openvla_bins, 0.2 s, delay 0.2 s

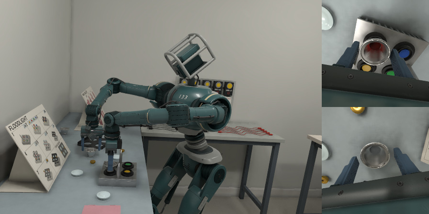R -375 222 1390, -9 98 19, -96 -4 -26, 74. L -224 253 1143, -9 97 21, -17 -22 96, 66. Base. Camera 574, 9 -98 -20

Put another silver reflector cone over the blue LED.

128 129 128 128 128 128 172 128 128 128 128 128 128 152 128 128 128
